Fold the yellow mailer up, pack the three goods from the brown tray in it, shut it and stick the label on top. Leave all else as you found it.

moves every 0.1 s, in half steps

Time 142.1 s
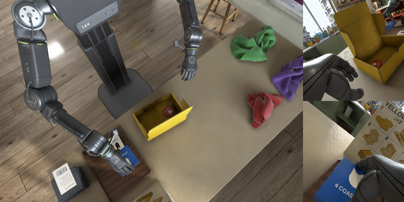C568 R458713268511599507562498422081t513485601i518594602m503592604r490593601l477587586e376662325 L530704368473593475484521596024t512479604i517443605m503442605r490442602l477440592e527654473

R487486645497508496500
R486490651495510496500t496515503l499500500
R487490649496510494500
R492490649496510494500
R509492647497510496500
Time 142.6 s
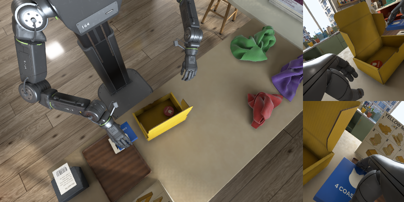C568 R456711297514599502557494418081t512485601i518594602m503592604r490593601l477587586e363669338 L530704368473593475484521596024t512479604i517443605m503442605r490442602l477440592e527654473

R531492642497510496500
R562494628495510496500t498514503i500485504m501493501
R588496612495510496500
R607498590495508496500e609548551
R617498570496508498500e621536539
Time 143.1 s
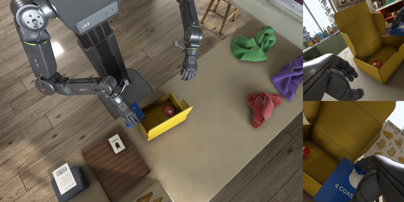C568 R465710319516599498551490415081t512485601i518593602m504592604r490593601l477587586e373679351 L530704368473593475484521596024t512479604i517443605m503442605r490442602l477440592e527654473

R619498538t498515503m500492501r501495502e624520520
R617498506498504499500e620504505
R601506480501502498500
R579518465504500500500t499515503r500494502l500501500
R551546465512500503500
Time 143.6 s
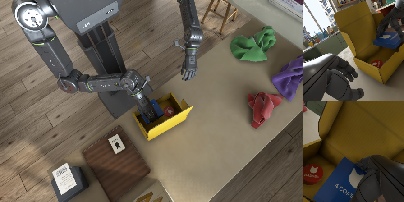C568 R490711323516599497548490413081t512485601i518593602m504592604r490593601l476587586e396681353 L530704368473593475484521596024t512479604i517443605m503442605r490442602l477440592e527654473

R528574469516500508500
R512592479516500508500
R503596488513500506500
R498584495
R495566497t498511503i499489504m500494501r500495502
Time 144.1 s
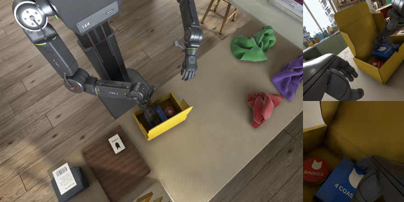C568 R494728320511599506549500413081t513485601i518593602m503592604r490593601l477587586e403679353 L530704368473593475484521596024t512479604i517443605m503442605r490442602l477440592e527654473

R494540499t499504501i500496501m500498500r500498501
Rt500499500i500500499m500501500r500501500
Rt500499499i500501499m500501499r500501499l500502499
Rt500499499i500501499m500502499r500502499
Rt498498498i500502499m500502498r500502498l500503498
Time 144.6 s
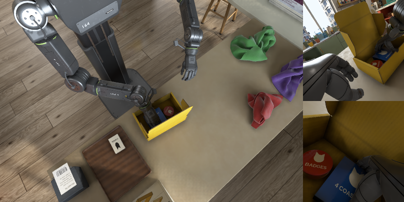C568 R494733320512599506549500413081t513483600i518596601m503595603r490595600l477589585e404680354 L530704368473593475484521596024t512479604i517443605m503442605r490442602l477440592e527654473

Rt499496498i500505497m500506496r500506495l500504497
Rt502494497i500505497l499509493
Rt501497498i500503498r500504497l499509492
Rt500500499l500504496
Ri500499500l500501499
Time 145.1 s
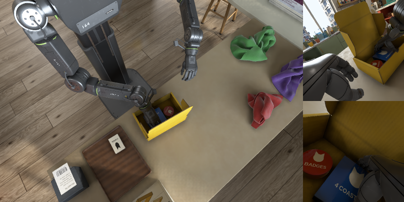C568 R494733319512599507549500413081t513478597i518600598m503600599r490601595l477597579e403680354 L530704368473593475484521596024t512479604i517443605m503442605r490442602l477440592e527654473

Rt500501501
R498494499
R498470499498500499500
R497440501496500498500e491498487
R496408505493500496500e483498485
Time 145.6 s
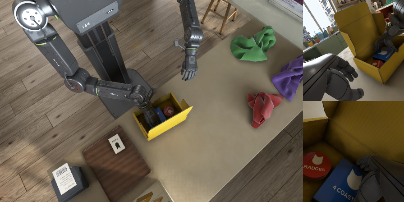C568 R494729319512599506548499413081t513479598i518599598m503601599r490601595l477596579e403680353 L530704368473593475484521596024t512479604i517443605m503442605r490442602l477440592e527654473

R492390512488500492500t500502501i500499501m500497502r500498502l499497502e479500488
R482396518487500491500t500505502i500497503m500495503r500496503
R471416528485500490500i500496503r500496503
R447448536t500502501i499499500m500499500l500501499
R425472539t500508503i499496501m500498500
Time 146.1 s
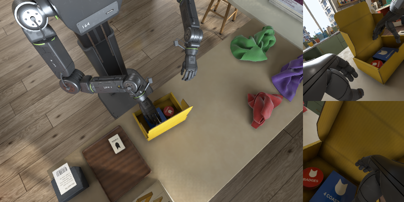C568 R490711323517598497548489413081t513483599i518596600m503596602r490597599l477591583e396681353 L530704368473593475484521596024t512479604i517443605m503442605r490442602l477440592e527654473

R406488523t500500501i500499500m500499500
R394496499502500501500t500502501i500496502m500498501
R386500469504498502500t500509502i500493503m500496501e391484478
R381502448505498504500t500501500i500502499m500501500e388470465
R382502431505498504500t500496498i500503499m500502500l499503498e390460457
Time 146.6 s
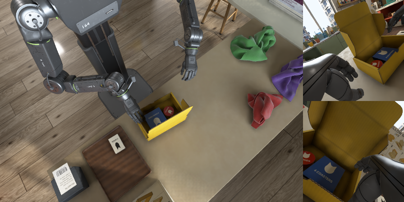C568 R470710322517598498549490413081t513491602i517591602m503593602r490597599l477591583e376680352 L530704368473593475484521596024t512479604i517443605m503442605r490442602l477440592e527654473

R388502419505498504500e399452455
R399506406507498504500e415448452
R410508396509498504500e432446449
R422512386509498504500t500499500e451446445
R434512385508498506500
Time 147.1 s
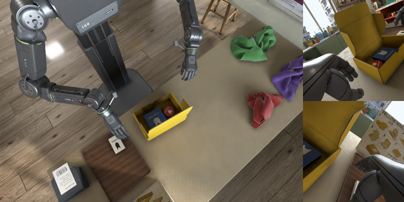C568 R451711303514599503550495414081t513484600i518595601m503596602r490596599l476594581e359670342 L530704368473593475484521596024t512479604i517443605m503442605r490442602l477440592e527654473

R446512396508498506500
R460508418
R474504447504500502500
hold
hold
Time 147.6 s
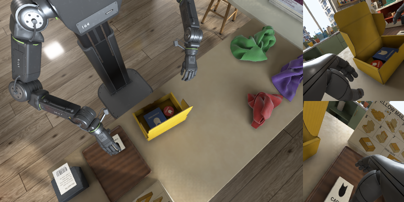C568 R443713288512599507551500414081t513483600i518595601m503596602r490596599l476594581e357664336 L530704368473593475484521596024t512479604i517443605m503442605r490442602l477440592e527654473

hold
hold
R498526504
R496552503500498500500
R496580505
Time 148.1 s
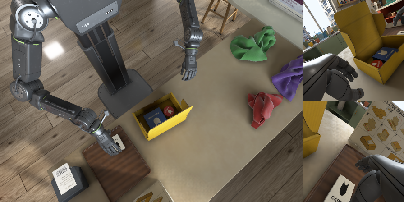C568 R443717288511599507551500414081t513483600i518595601m503596602r490596599l476594581e357665336 L530704368473593475484521596024t512479604i517443605m503442605r490442602l477440592e527654473

R496588503
R496582505
R496564503
R498540504
hold
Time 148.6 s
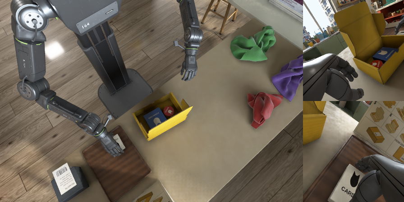C568 R442732288511599508552501415081t513483600i518595601m503596602r490596599l476594581e361669340 L530704368473593475484521596024t512479604i517443605m503442605r490442602l477440592e527654473

hold
Rt500502502i500498502m500497502r500496502l500493505
Rt500508504i500492504m500491503r500491503l500491506
Rt500508503i500494502m500495501r500493503l500494504
Rt500509503i500495502m500498501r500493502l500497502
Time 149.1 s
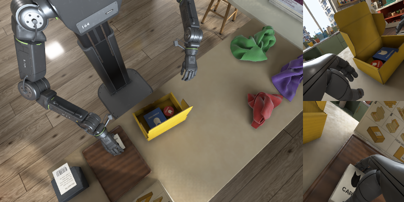C568 R442732288511599507552500415081t513489603i517589604m503589604r490589602l476586587e361669340 L530704368473593475484521596024t512479604i517443605m503442605r490442602l477440592e527654473

Rt500502501i500500501m500500501
Rt500497499i500503499m500498501r500496500l500498501
Ri500502499m500496501r499500500l500498501
Rm500495500r500501500
Rt500513503i500496501m500498500r500499500
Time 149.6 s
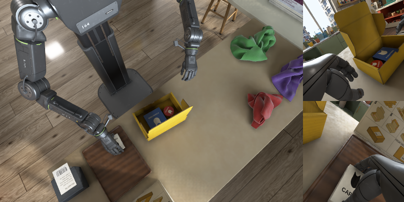C568 R442732288511599507552500415081t513487602i517589604m504586605r489587602l476584588e361669340 L530704368473593475484521596024t512479604i517443605m503442605r490442602l477440592e527654473

Rt500521505i500491503m500497501
Rt500526505i500489503m500496501r500497501
Rm500494501r500496501
Rt500523504
Ri500489503r500496501
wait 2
